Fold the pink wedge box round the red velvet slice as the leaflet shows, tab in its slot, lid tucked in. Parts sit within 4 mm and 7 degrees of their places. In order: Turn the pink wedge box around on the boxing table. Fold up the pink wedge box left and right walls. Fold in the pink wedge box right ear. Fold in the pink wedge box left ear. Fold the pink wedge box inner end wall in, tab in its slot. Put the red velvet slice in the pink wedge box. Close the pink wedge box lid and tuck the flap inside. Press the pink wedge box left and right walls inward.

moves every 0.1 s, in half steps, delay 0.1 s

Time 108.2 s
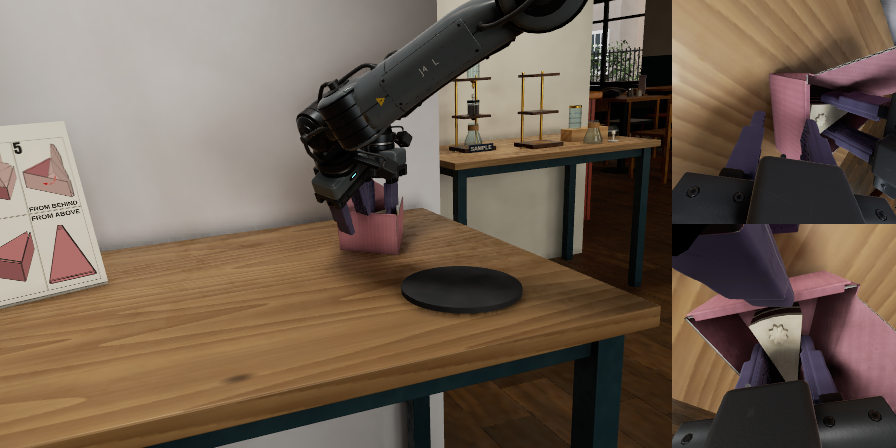C515 R513567507500600500413500549034e589469502 L501563491518583552561449561040e554479413

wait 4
R503498501e506508504
R505496503500502500500e512518511
R509498503500506500500e515522512
R510500505500508500500e515522512
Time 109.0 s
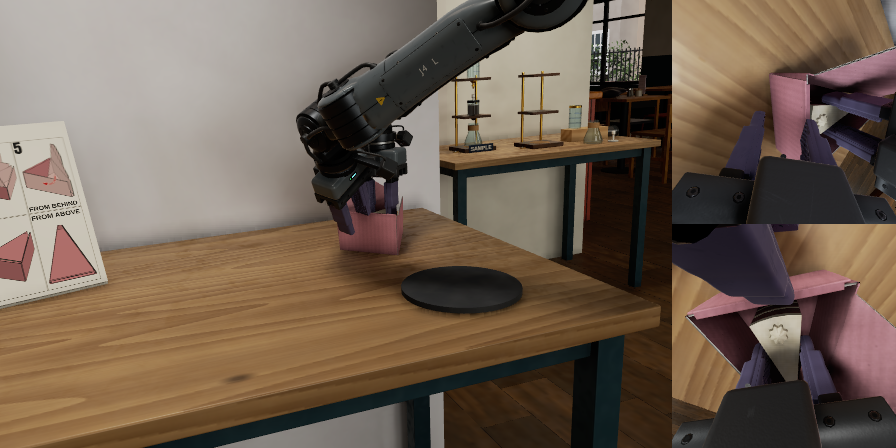C515 R513567508500600500413500550033e590471503 L501563491518583552561449561040e554479413

R505502503500506500500
R503502501
hold
hold
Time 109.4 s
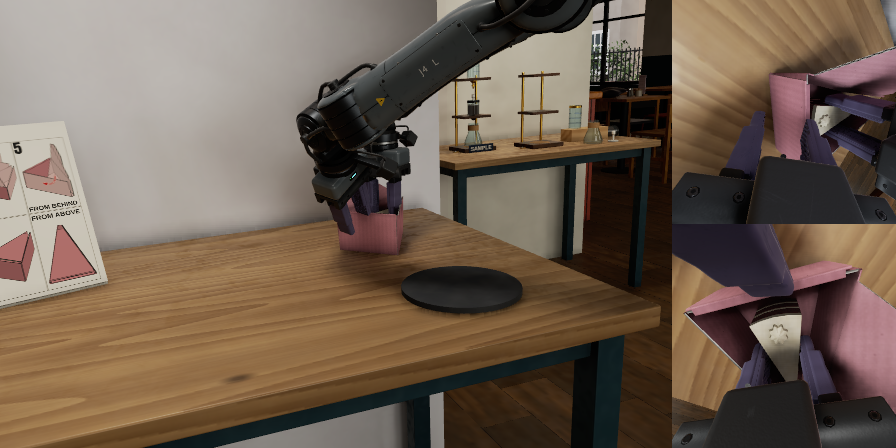C515 R515567508500600500415500553033e592474505 L501563491518583552561449561040e554479413

hold
R500500500500500500507
hold
R500500500
hold
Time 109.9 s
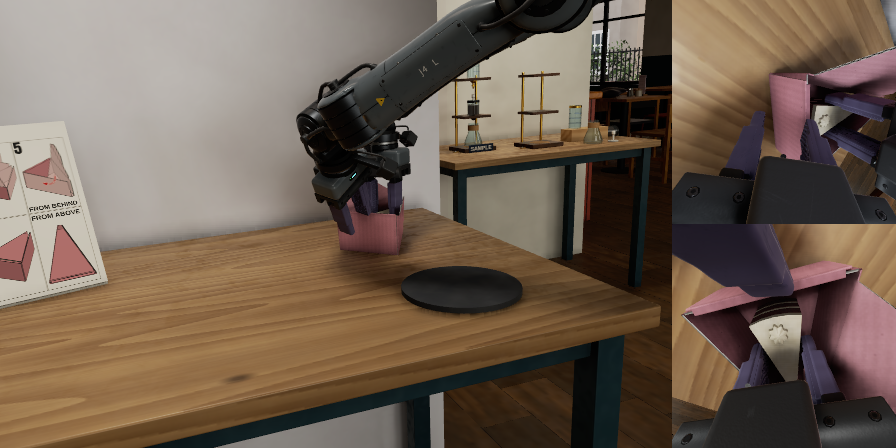C515 R515567508500600500415500553040e592474505 L501563491518583552561449561040e554479413

hold
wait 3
R500496500
R500486500
R502474499
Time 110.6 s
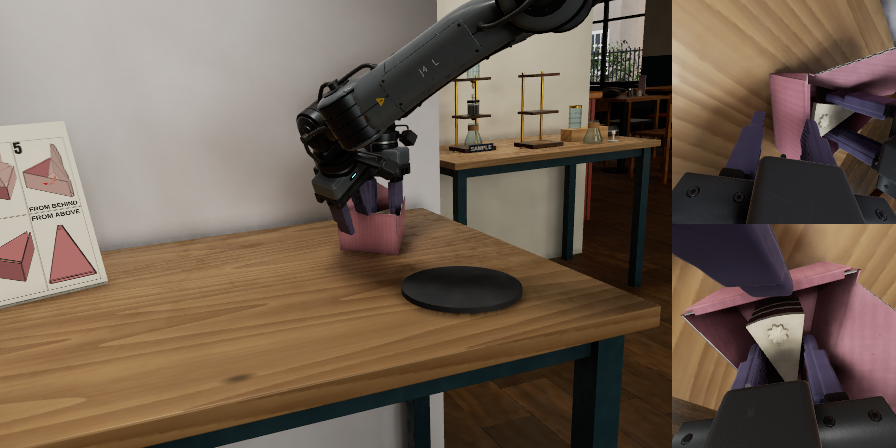C515 R515566508500600500415500553040e592474505 L501563491518583552561449561040e554479413

R502466499
R502460499
R500454500
R500464500
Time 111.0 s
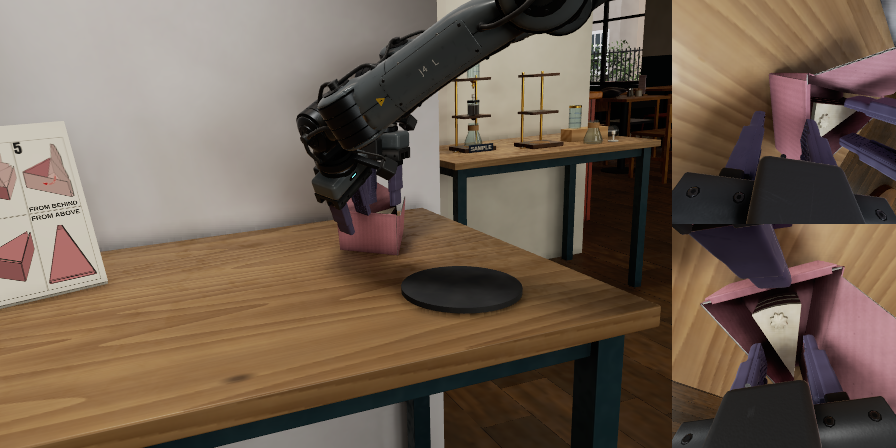C515 R515558508500600500415500553040e594475507 L501563491518583552561449561040e554479413

R500484500
hold
R502500499
hold
hold
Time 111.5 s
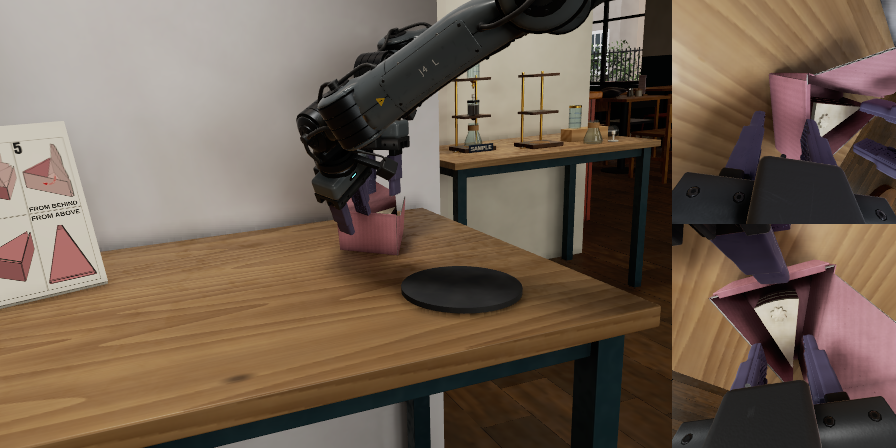C515 R515555508500600500415500553040e594475508 L501563491518583552561449561040e554479413

R496456508491508505500
R489414518482516510500
R487410530477522512500
R487430530474524511500
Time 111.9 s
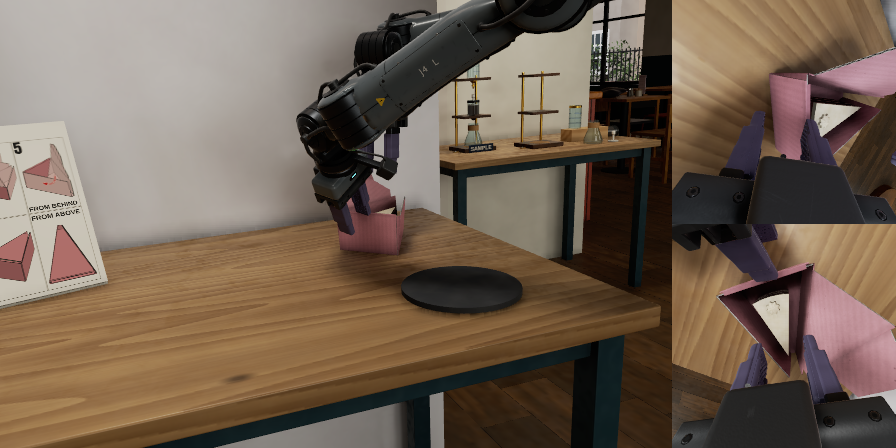C515 R513543511494600492420500560040e594474511 L501563491518583552561449561040e554479413

R487446530475524513500
R485458530475524513500
R487470530475524513500
R484474528475522513500
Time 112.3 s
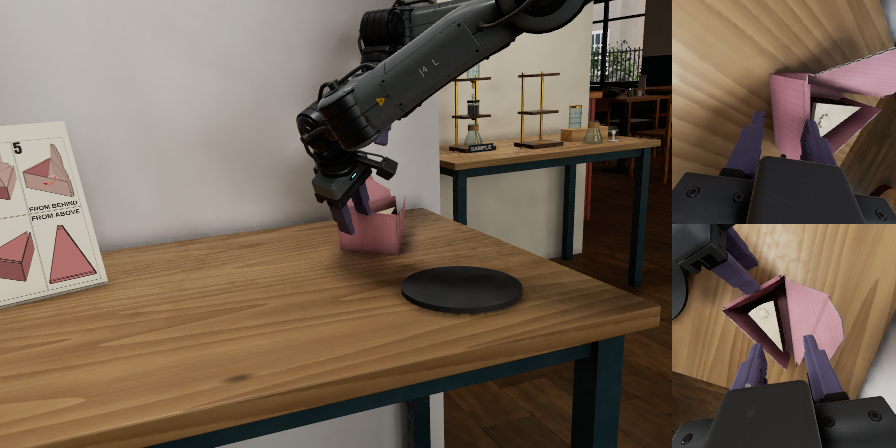C515 R510532518482595475432506573040e595472517 L501563491518583552561449561040e554479413

R485480530475522513500
R485486530475524513500
R485502530475524513500
R486520528477524512500
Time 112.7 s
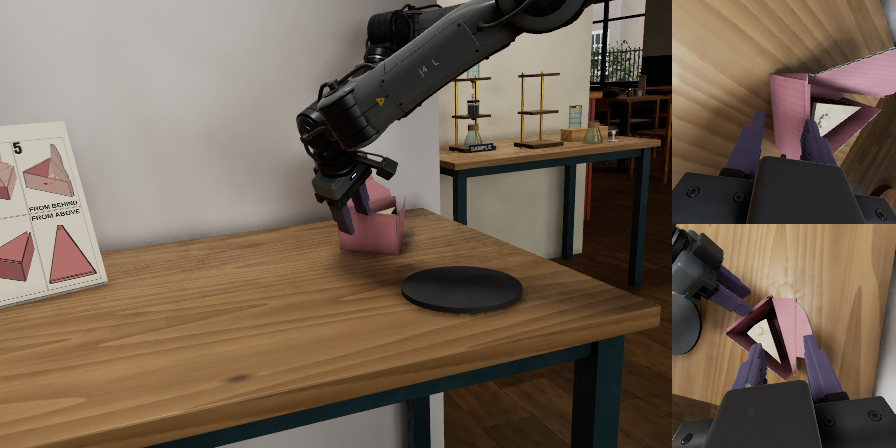C515 R506528525467587462445515582040e598472522 L501563491518583552561449561040e554479413

R484544516478520511500
R484564501482516510500
R487560479492510507500
R489546466
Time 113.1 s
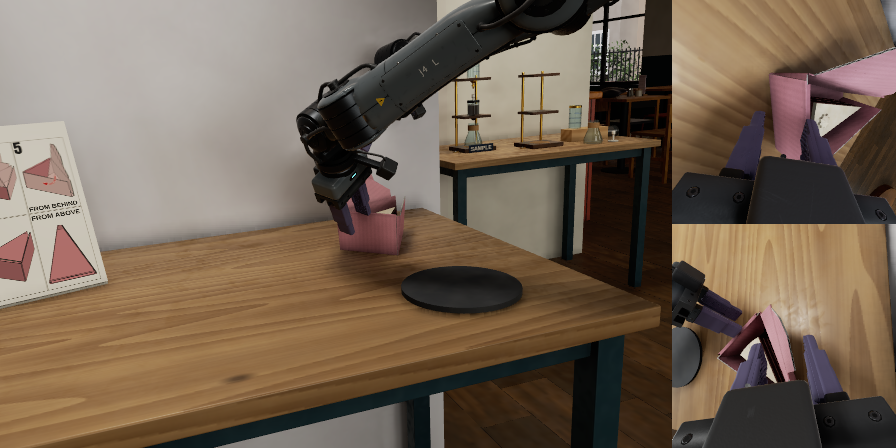C515 R503536527456578455454524586040e601475525 L501563491518583552561449561040e554479413

R491524473
R497508492
R500500500500500500500
hold
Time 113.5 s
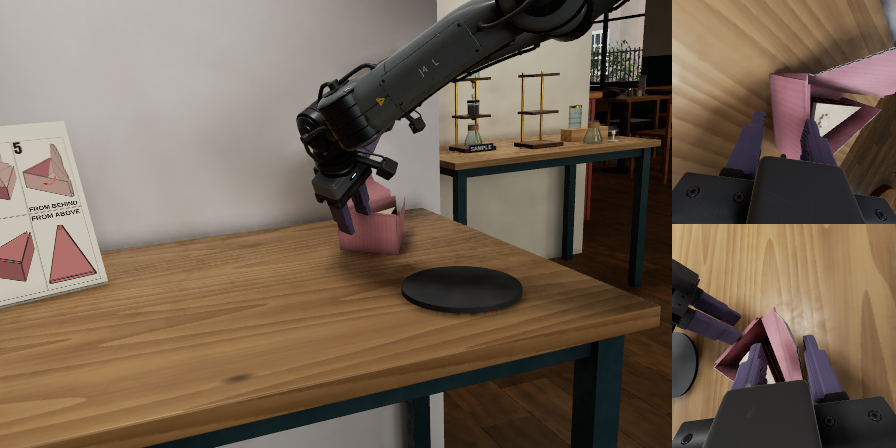C515 R502543523455577455455524586040e602478522 L501563491518583552561449561040e554479413

hold
R502500499500500500467
hold
hold
hold
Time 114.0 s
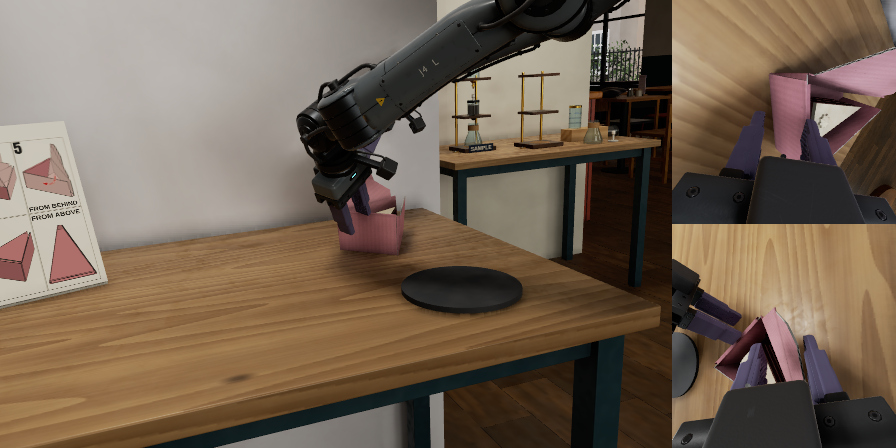C515 R502542523455577455455524586040e602478522 L501563491518583552561449561040e554479413

hold
hold
R500502500503502501500
R499504503510510505500
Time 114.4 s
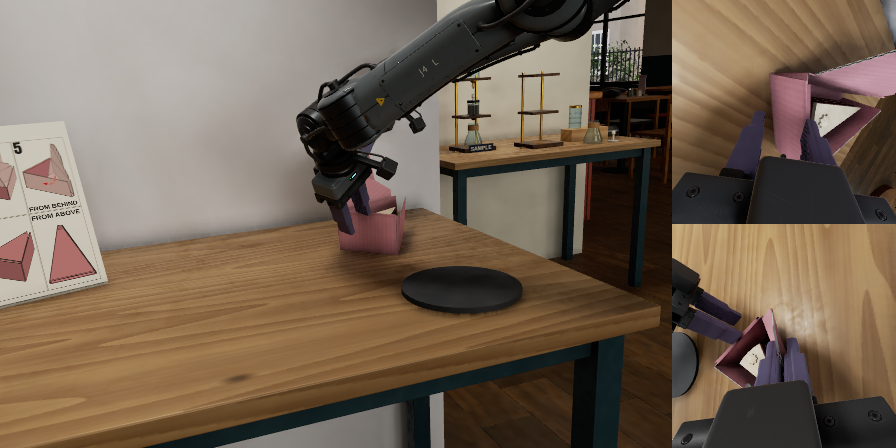C515 R502543523455577455455524586007e602478522 L501563491518583552561449561040e554479413

R497506503518518509500
R497504499521522512500
R497504499521524514500
R497506499523524513500
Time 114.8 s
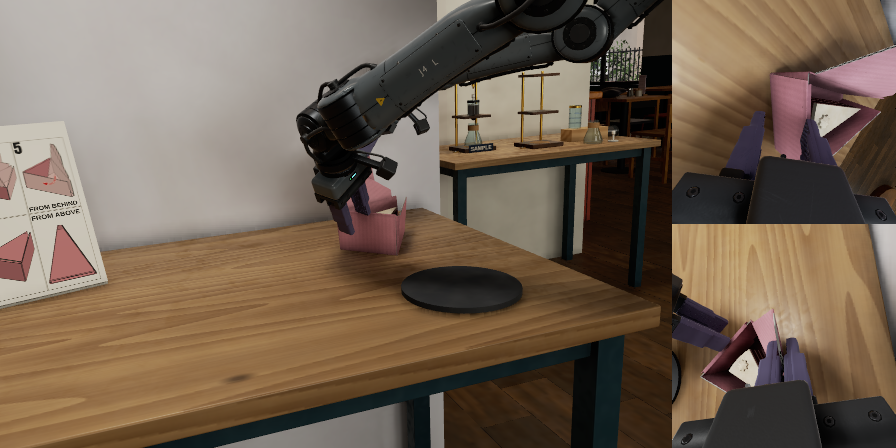C515 R501543524446578470464511593007e610491515 L501563491518583552561449561040e554479413

R497508499525522511500
R497508499525520511500
R497508499527520512500
R499508498527518512500
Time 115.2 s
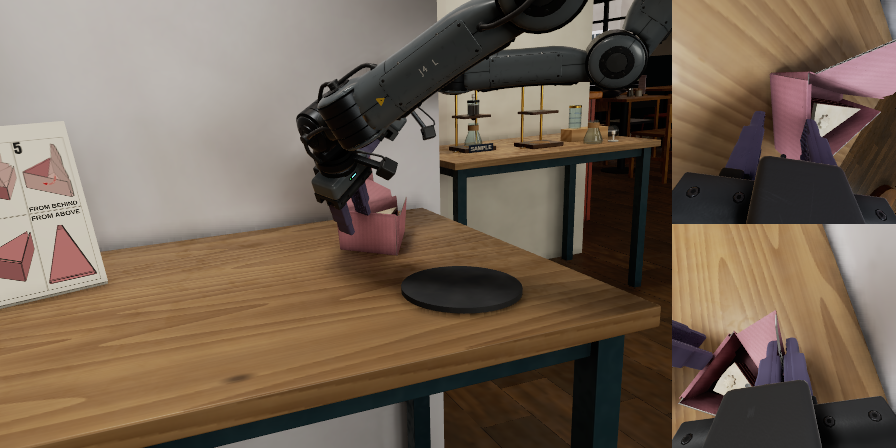C515 R500543524437577491478493597007e622501511 L501563491518583552561449561040e554479413

R499510498527518512500
R500510500529518511500
R500512500530516509500 L501506497
R500514500530514509500
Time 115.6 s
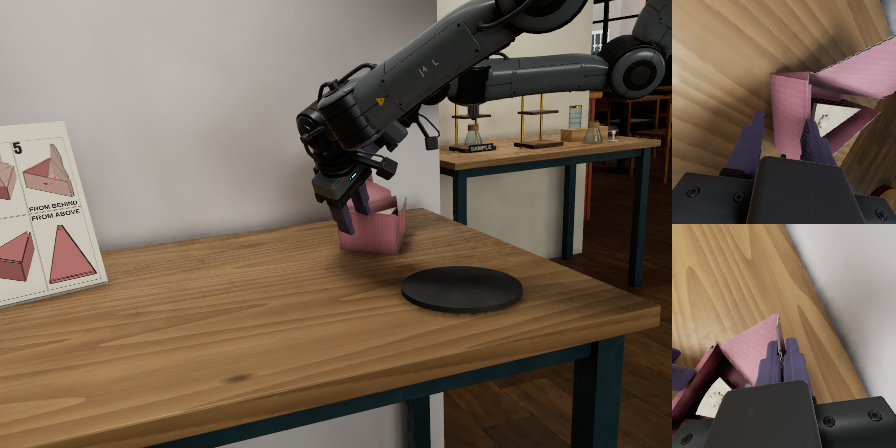C515 R499544523430569518494470595006e629504513 L501563491518583552561449561040e554479413

R500514500530514509500
R503514501532514506500
R501516502532514506500
R501516502532512506500
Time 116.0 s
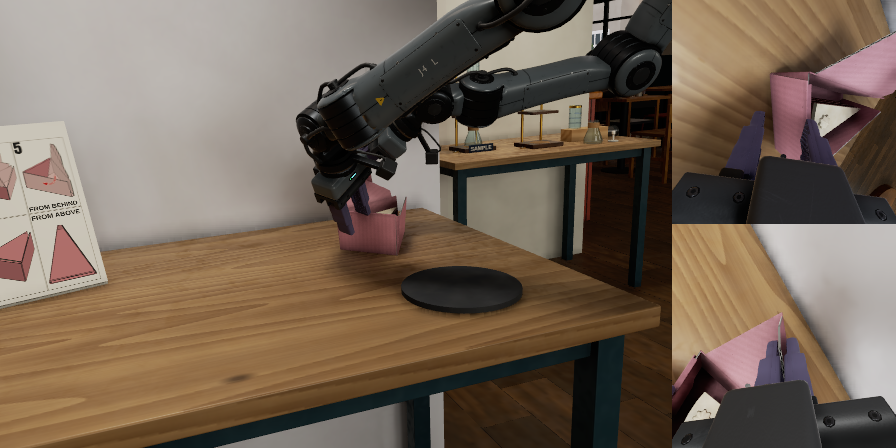C515 R499545523428558539507449586007e626502514 L501563491518583552561449561040e554479413

R503514501532510506500
R504512501520506504500
hold
hold
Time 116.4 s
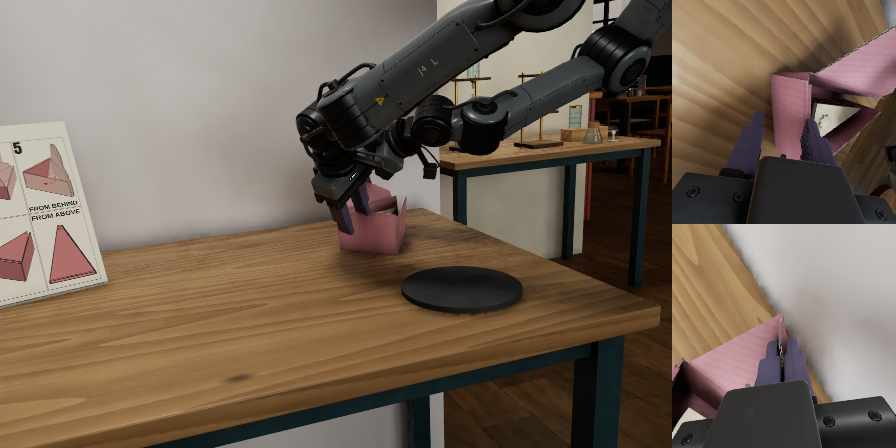C515 R498546523429544556516434573007e619500510 L501563491518583552561449561040e554479413

R504510501501498497533
hold
hold
hold
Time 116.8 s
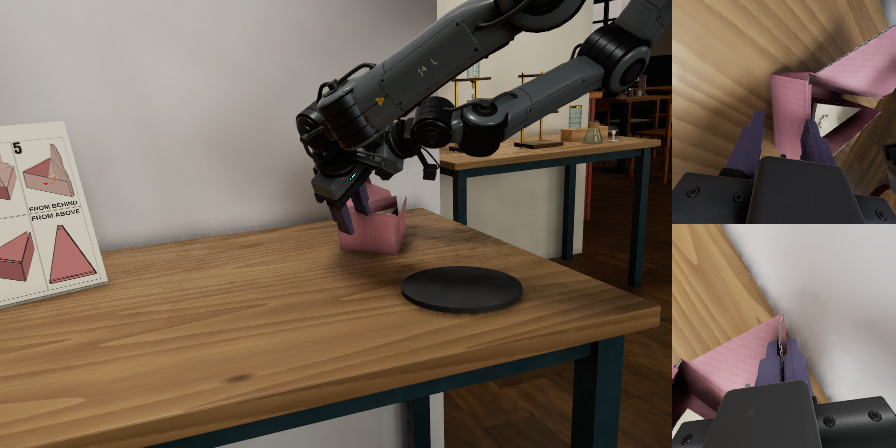C515 R498546523429544556516433573007e619500510 L501563491518583552561449561040e554479413

hold
hold
hold
hold
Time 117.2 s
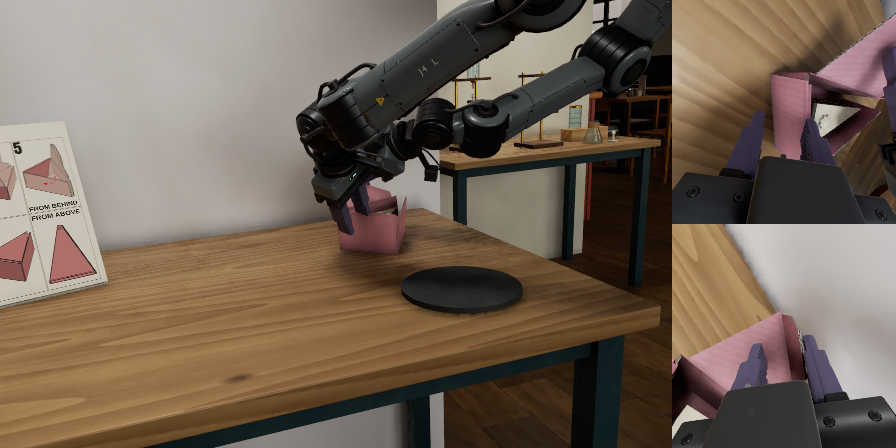C515 R498547523429544555515433573040e620500510 L501563491518583552561449561040e554479413

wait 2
R502502499497500499500
R504500499485498494500
R506496498473494488500
R506492500470492485500
R506488500470492485500
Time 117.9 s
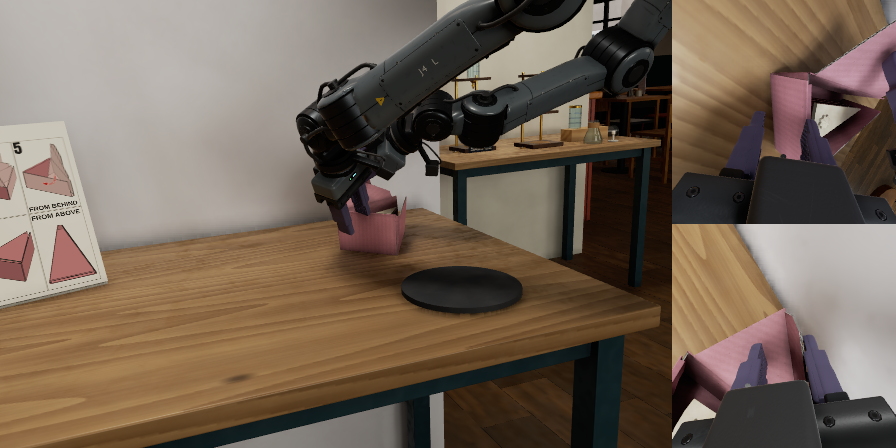C515 R499547523431553549511441580040e623501512 L501563491518583552561449561040e554479413

R506490498468494485500
R506488500468492485500
R508486499470488487500
R511482503472484486500
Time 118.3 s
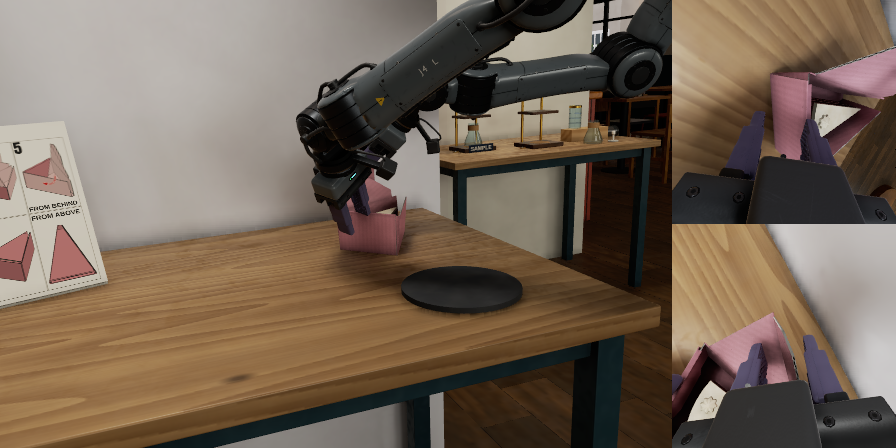C515 R500544523435570530500461592040e626504512 L501563491518583552561449561040e554479413

R512482504472482486500
R511480503472482486500
R513482502472482486500
R513478502473484488500
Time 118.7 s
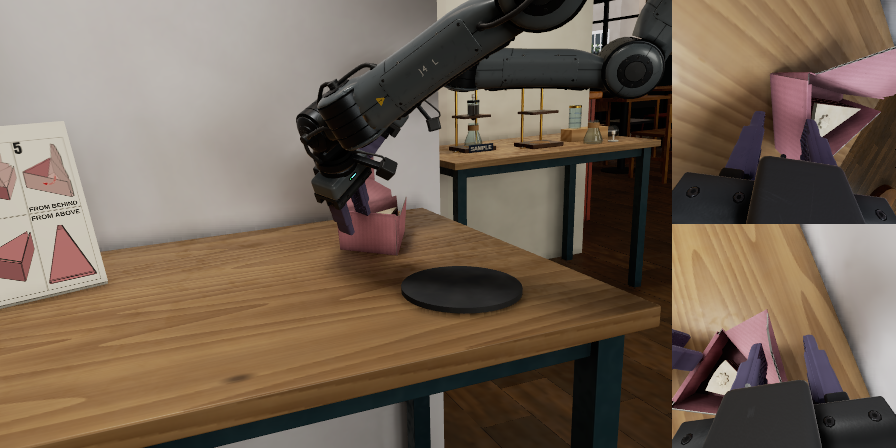C515 R503540524441580506485481597040e623504504 L501563491518583552561449561040e554479413

R522468501481486494500
R527460506492492496500
R513470532509502497500
R490484558522510497500
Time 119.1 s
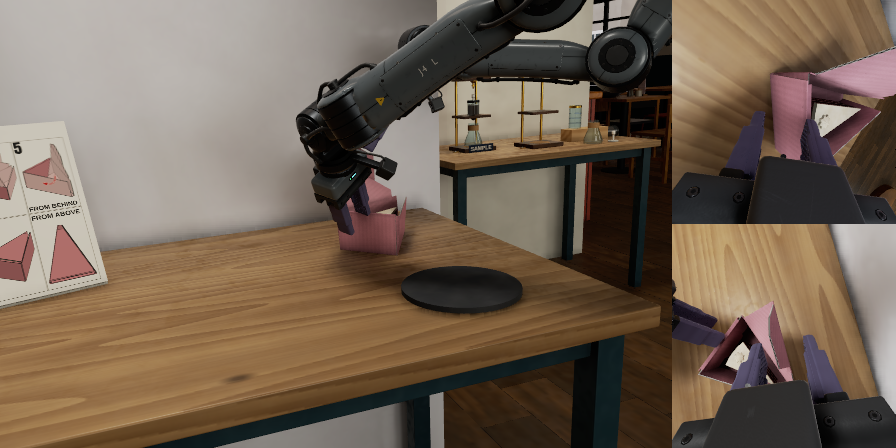C515 R507533525446583490475496597040e616501497 L501563491518583552561449561040e554479413

R478504560516508497500
R474518542505500496500
R481514519
R494504506500500500500
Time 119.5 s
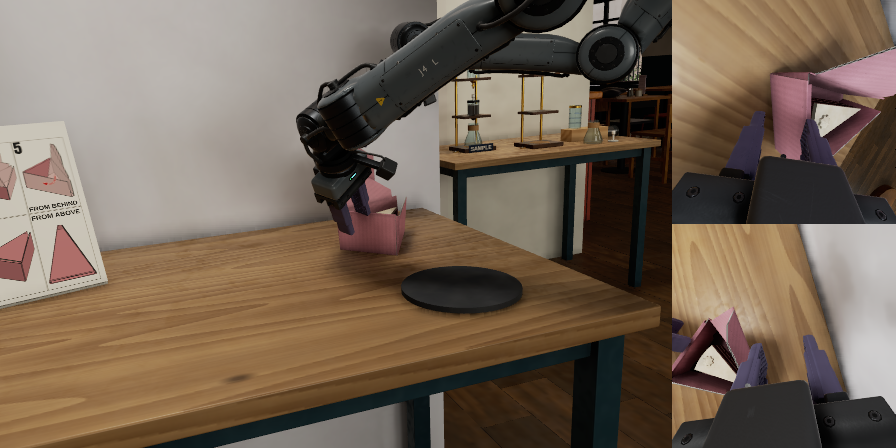C515 R504533536448585500478487597040e615498507 L501563491518583552561449561040e554479413

R502502499
hold
hold
hold
R504512475497496503500
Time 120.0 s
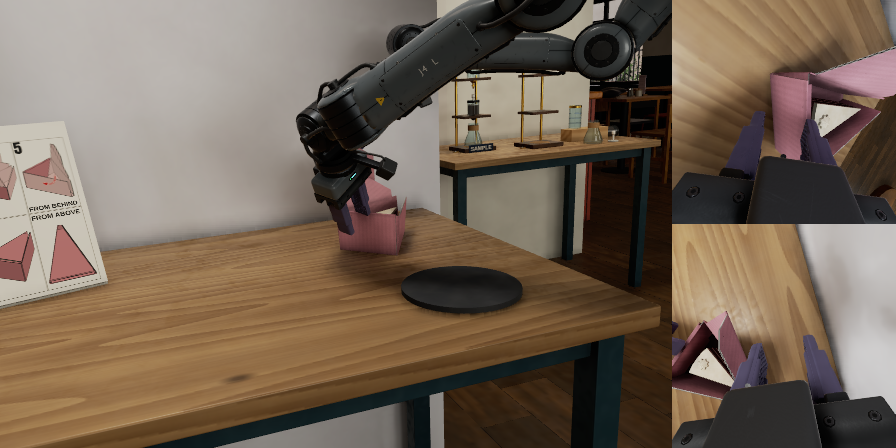C515 R503533537448585500478487597040e614497508 L501563491518583552561449561040e554479413

R508520453496492506500
R513516449494484506500
R514506460494476506500
R514502466494472506500
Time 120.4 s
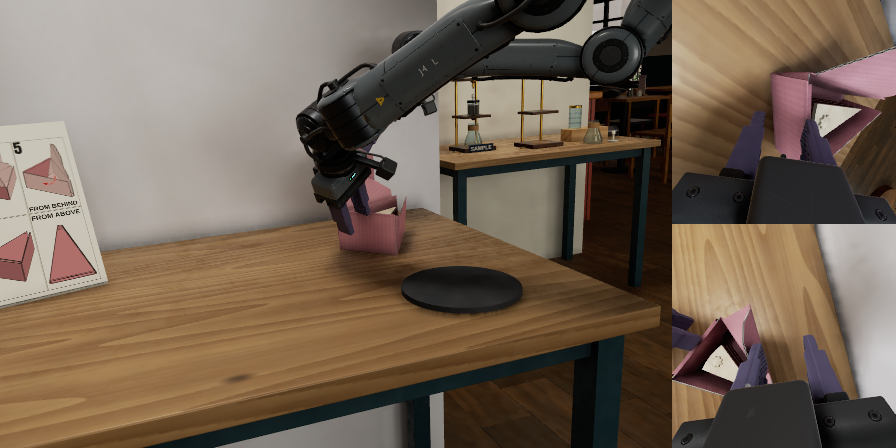C515 R504536529445583494472489595040e616500504 L501563491517583552561449561040e554479413

R517500467494468506500
R517500467494468506500
R517502469495468504500
R518504467496466501500
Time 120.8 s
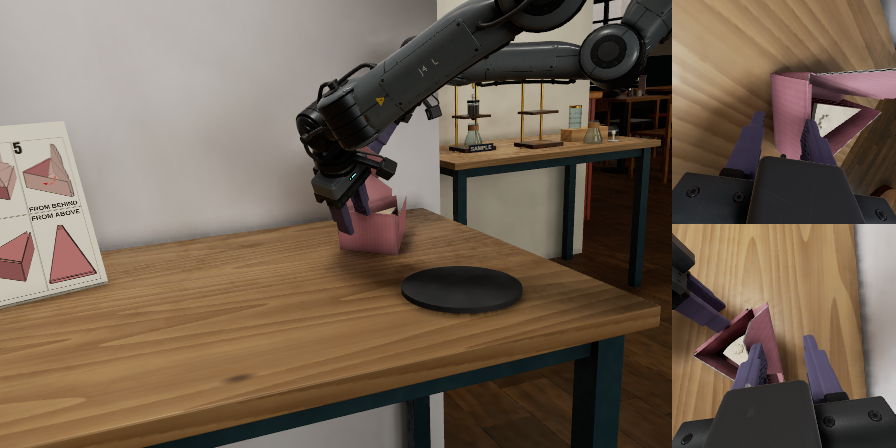C515 R508536522444580478452491587040e615500500 L501563491517583552561449561040e554479413

R517508467500466500500
R518514465503468497500
R518518467504468494500
R517522467504468494500
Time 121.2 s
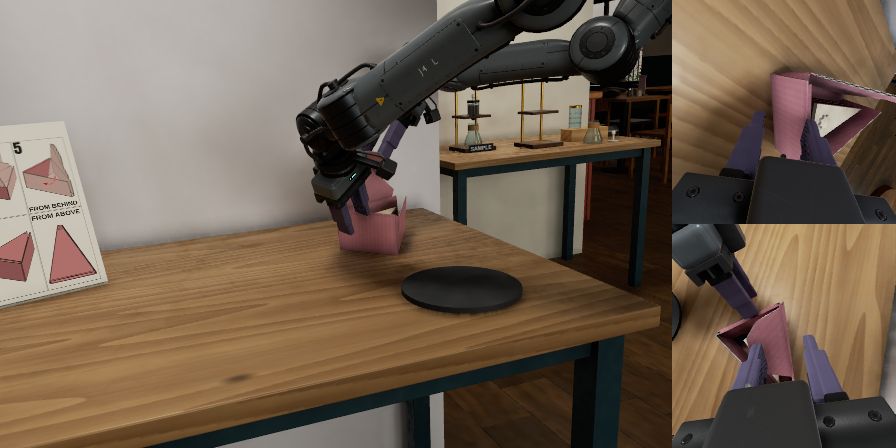C515 R511538514452580464432491572040e611497501 L501563491517583552561449561040e554479413

R515524468508468493500
R514534466513470494500
R510540467517474494500
R508542472518484503500
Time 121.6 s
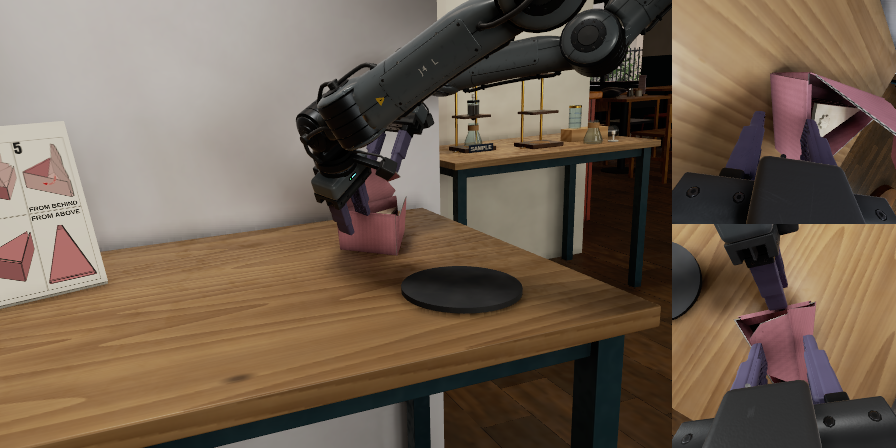C515 R514544507465584460416490553040e608494504 L501563491518583552561449561040e554479413

R501536478518494509500
R493530485516492503500
R485524492511488494500
R485514499506492494497
